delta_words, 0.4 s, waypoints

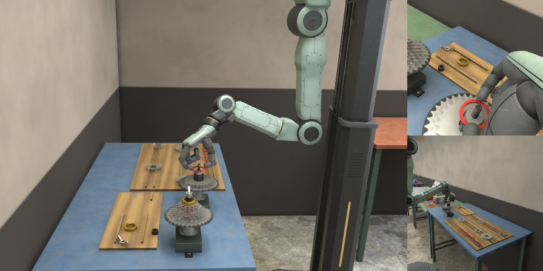R -5 528 1267, 10 94 -32, -95 0 -31, 23, tips 22 27 129, 22 85 130, 8 54 77, -14 51 69. Base. Camera 678, 1 30 95, 100 -2 0

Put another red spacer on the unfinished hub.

R down 33 tipnear 2 tipright 1 close 15t500504499i501496499m500500500r500500500 B499500500
